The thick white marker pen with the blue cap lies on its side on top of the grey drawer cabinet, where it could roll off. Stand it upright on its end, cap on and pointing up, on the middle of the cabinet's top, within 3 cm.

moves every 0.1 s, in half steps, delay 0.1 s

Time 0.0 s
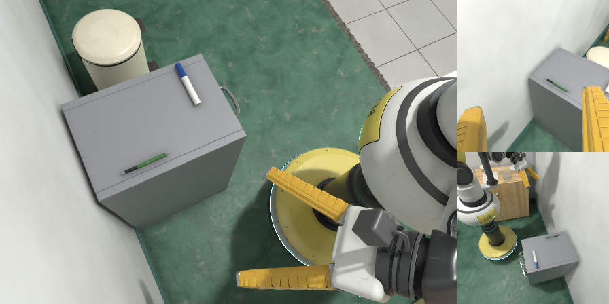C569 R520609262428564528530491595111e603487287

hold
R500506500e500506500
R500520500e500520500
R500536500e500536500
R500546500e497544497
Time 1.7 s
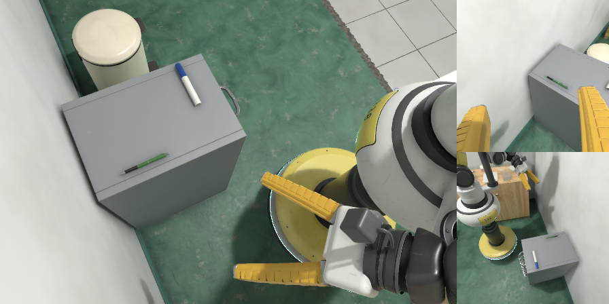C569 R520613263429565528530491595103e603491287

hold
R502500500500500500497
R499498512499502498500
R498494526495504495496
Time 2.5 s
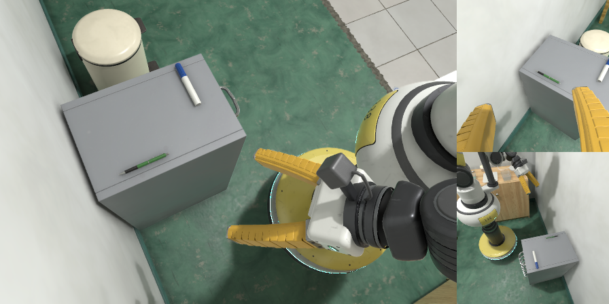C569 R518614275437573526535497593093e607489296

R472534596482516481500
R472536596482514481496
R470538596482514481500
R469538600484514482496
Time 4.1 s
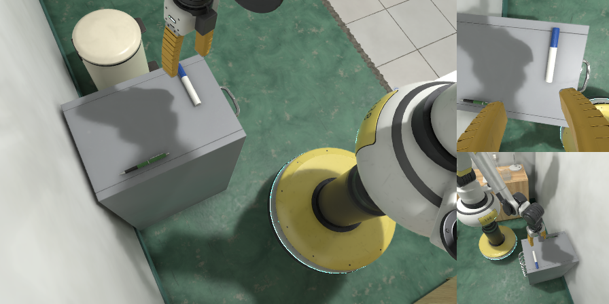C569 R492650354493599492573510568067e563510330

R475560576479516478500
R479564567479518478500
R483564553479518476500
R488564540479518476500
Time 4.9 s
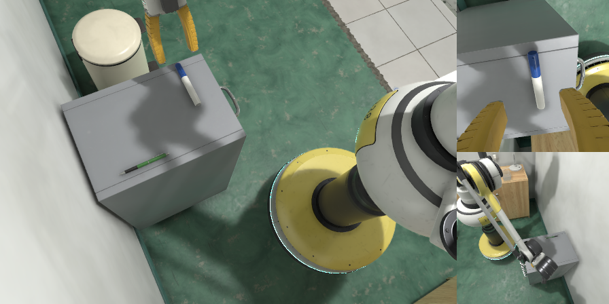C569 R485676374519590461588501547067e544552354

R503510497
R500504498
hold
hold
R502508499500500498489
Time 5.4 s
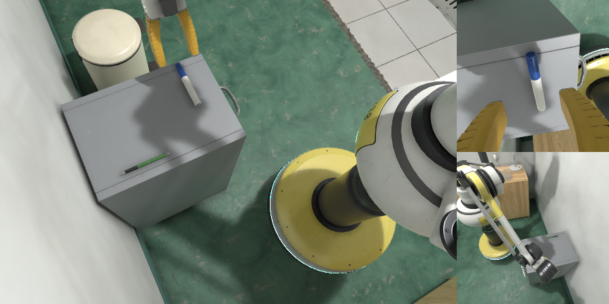C569 R486678374521589459589500545067e544557356

R508518494500500498478
R514534487
R519548480500500500468
R518558476
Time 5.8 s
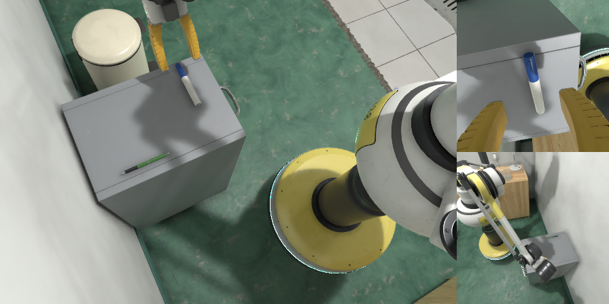C569 R487682372521589459589500545063e543559356

R517560473
R514548479
R510532486
R506518493
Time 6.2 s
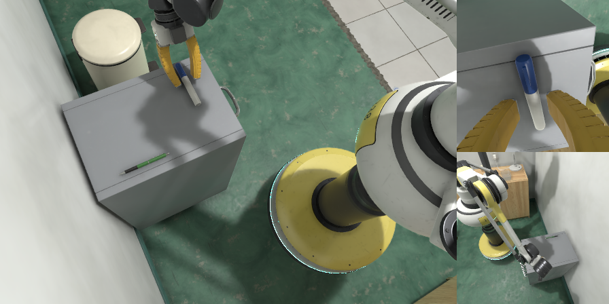C569 R491693367521589459589500545036e541565355

R503510497
hold
hold
R500500500500500500477
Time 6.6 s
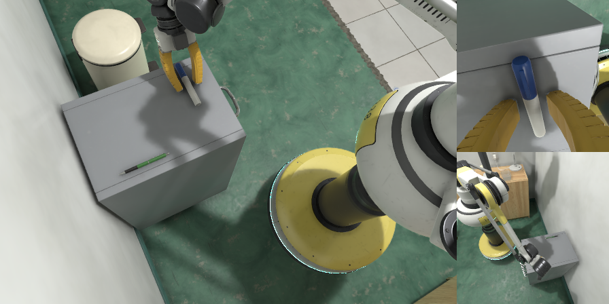C569 R492696366521589459589500545036e541567355

hold
hold
hold
hold
hold
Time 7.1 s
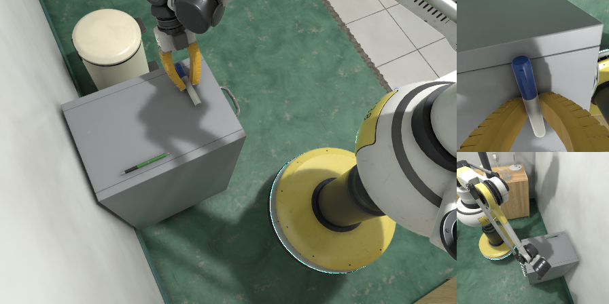C569 R492696366521589459589500545017e541567355

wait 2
R500494500
R498486500
R497472497506502501500
R495462495514502503500
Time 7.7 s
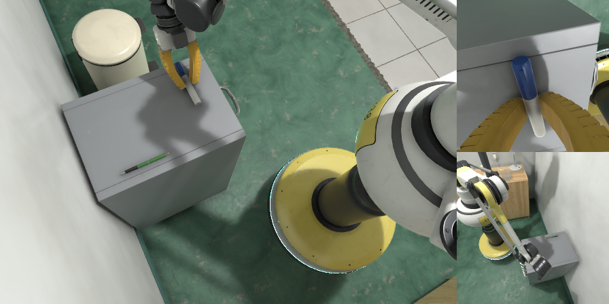C569 R492695366521589459589500545017e541566355

R492458490523502508500
R489460487530504512500
R485462484536504513500
R484466480536504513500
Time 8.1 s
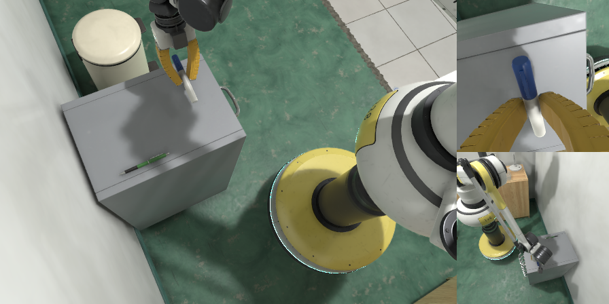C569 R490687364516595472590498543017e542551349

R483470477536504511500
R481474477536504511500
R481478475534504513500
R478480472534504513500
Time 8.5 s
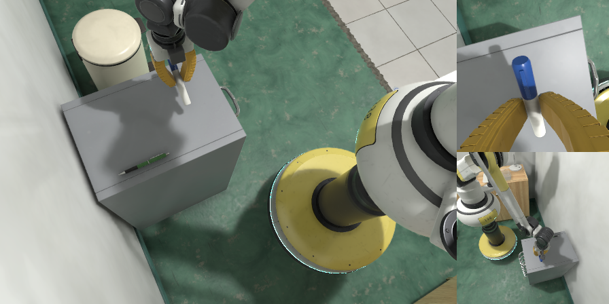C569 R486680360507600498592495539017e542538338

R479482470536506513500
R479484470536506513500
R479486470534504513500
R478490472534504511500
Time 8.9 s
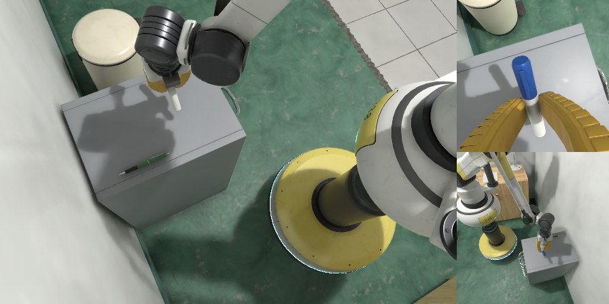C569 R481676353496596527594494533017e541534325

R476494471536504511500
R477494470536504513500
R480496472534504513500
R481498475534504511500
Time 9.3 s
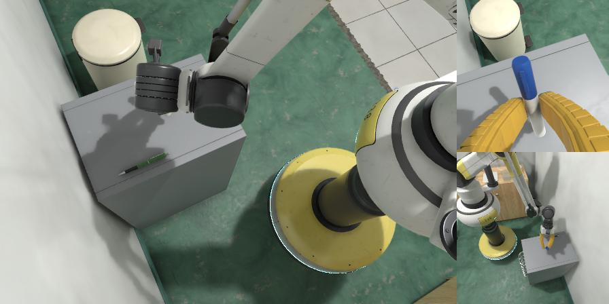C569 R477674348490587548595494530017e538536313

R481502475536506511500
R483504477536506513500
R484504480536504513500
R487506485534504511500
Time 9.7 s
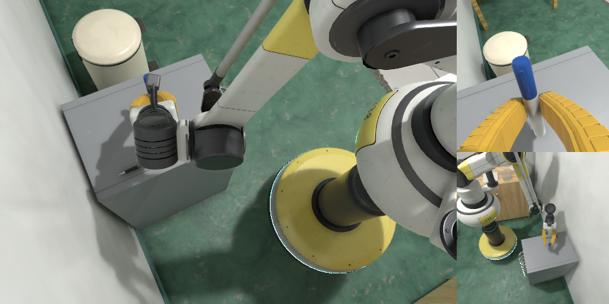C569 R473674342484569571597497525017e534546301

R491508487533504510500
R494508490529504509500
R498508493521504507500
R497510497513502505500
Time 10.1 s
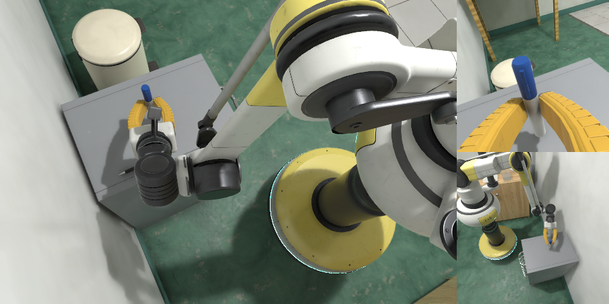C569 R471676339482550585598499522017e530559293

hold
R500504500502500500500
hold
R500500500
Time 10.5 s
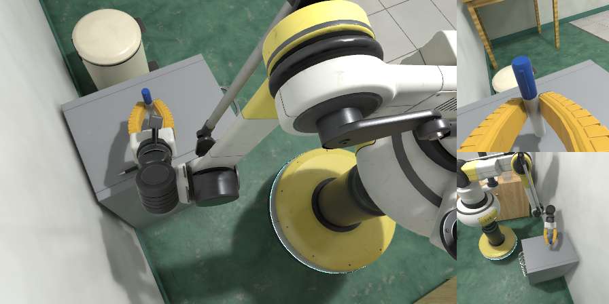C569 R471677339482546587598500521017e529563291

hold
R500502500
R500508500
R500514500
R500518500
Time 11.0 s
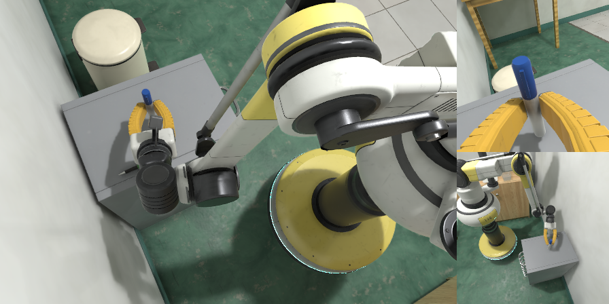C569 R471678339482546587598499521017e529564291

R500518500
R500514500
R500510500
R500506500
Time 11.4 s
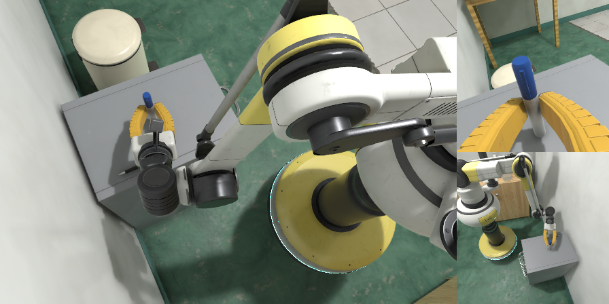C569 R471681339482546587598499521017e529568291

hold
R500502500
hold
hold
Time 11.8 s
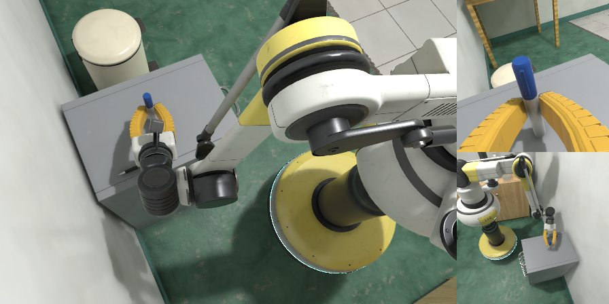C569 R471682339482546587598500521017e529568291

R500502500500500500528
hold
hold
hold
hold
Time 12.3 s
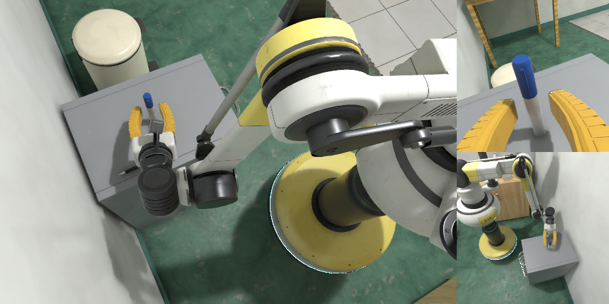C569 R471682339482546587598500521045e529568291

hold
R500498498500500500508
R502494492
R502486482500500500508
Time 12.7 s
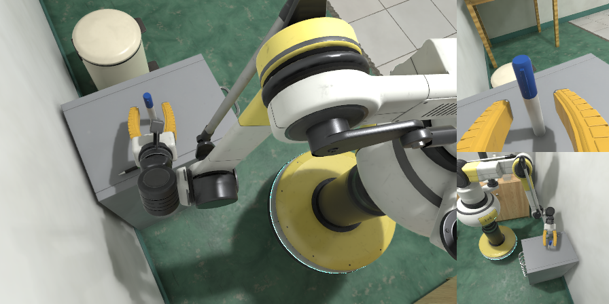C569 R471682339482546587598500521054e529568291

R506478468
R510466453500500500508
R513454439
R514446434500500500509
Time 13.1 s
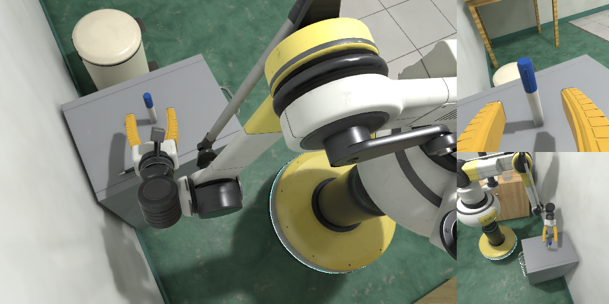C569 R473676331482546587598500521071e530564287

R513446437
R511454449500502500509
R506470467
R502484484
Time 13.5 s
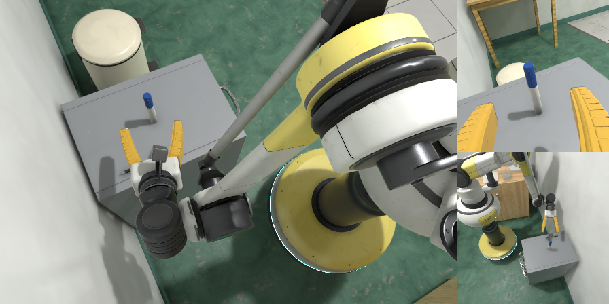C569 R475666319482547587598500520089e535554279

R501494494
hold
hold
hold
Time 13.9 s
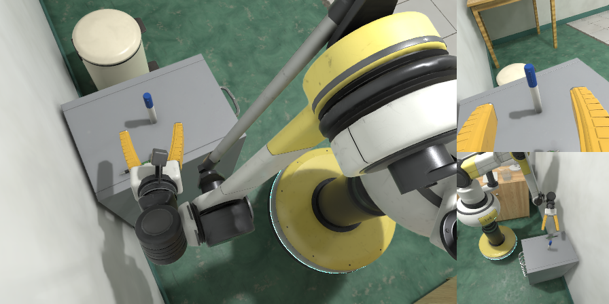C569 R475664317482547587598500520089e536552278

hold
hold
hold
hold
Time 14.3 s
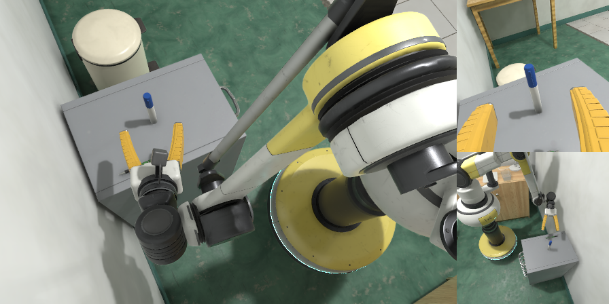C569 R475664317482546587598500520089e536552278

hold
hold
hold
hold
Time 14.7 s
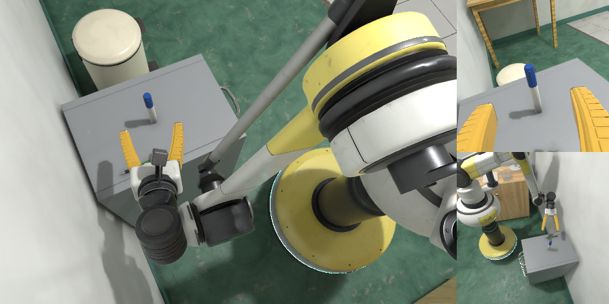C569 R475664317482546587598500520089e536552278

done
